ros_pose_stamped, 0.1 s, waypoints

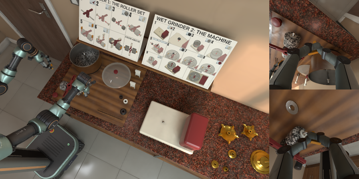R 583 -164 105, -12 21 -97, -38 -91 -15, 5, tips 0 -14 144, 12 -5 141, -12 21 147. L 583 158 177, 11 -24 -97, 75 66 -8, 5, tips 0 15 145, 12 7 141, -12 -20 146. Base. Camera 412 -742 1300, 31 22 -92, 58 -81 0
right_pose: {position: {x: 0.5834, y: -0.1642, z: 0.1049}, orientation: {x: -0.975, y: 0.188, z: 0.081, w: 0.090}}
right_gripper: {position: 0.0049}
right_thumb: {thumb_x: 0.0000, thumb_y: -0.0142, thumb_z: 0.1443}
right_index: {index_x: 0.0115, index_y: -0.0055, index_z: 0.1406}
right_middle: {middle_x: -0.0115, middle_y: 0.0211, middle_z: 0.1474}
left_pose: {position: {x: 0.5831, y: 0.1584, z: 0.1768}, orientation: {x: 0.404, y: 0.905, z: -0.088, w: 0.098}}
left_gripper: {position: 0.0048}
left_thumb: {thumb_x: 0.0000, thumb_y: 0.0151, thumb_z: 0.1452}
left_index: {index_x: 0.0115, index_y: 0.0066, index_z: 0.1410}
left_middle: {middle_x: -0.0115, middle_y: -0.0203, middle_z: 0.1464}
base: {forward: 0.0000, left: 0.0000, turn_left: 0.000}

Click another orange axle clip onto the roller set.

right_pose: {position: {x: 0.5860, y: -0.1429, z: 0.1107}, orientation: {x: -0.925, y: 0.347, z: 0.104, w: 0.113}}
right_gripper: {position: 0.0000}
right_thumb: {thumb_x: 0.0000, thumb_y: 0.0011, thumb_z: 0.1368}
right_index: {index_x: 0.0115, index_y: -0.0073, index_z: 0.1392}
right_middle: {middle_x: -0.0115, middle_y: -0.0034, middle_z: 0.1379}
left_pose: {position: {x: 0.5831, y: 0.1580, z: 0.1769}, orientation: {x: 0.405, y: 0.905, z: -0.087, w: 0.097}}
left_gripper: {position: 0.0000}
left_thumb: {thumb_x: 0.0000, thumb_y: -0.0012, thumb_z: 0.1380}
left_index: {index_x: 0.0115, index_y: 0.0083, index_z: 0.1393}
left_middle: {middle_x: -0.0115, middle_y: 0.0043, middle_z: 0.1357}
base: {forward: -0.0002, left: 0.0006, turn_left: 0.001}
